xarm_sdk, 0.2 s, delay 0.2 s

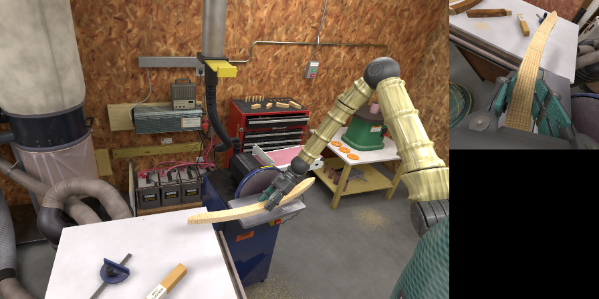R 565 -479 180, 53 48 -70, 65 -76 -2, 38. Camera 623 496 1008, 13 -85 -51, -98 -20 7
arm.set_servo_cartesian([565.1, -478.6, 179.9, -178.4, -45.5, 39.5])
arm.set_gripper_position(285)

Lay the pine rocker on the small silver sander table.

arm.set_servo_cartesian([545.2, -529.1, 162.4, -178.8, -44.8, 35.3])
arm.set_gripper_position(0)
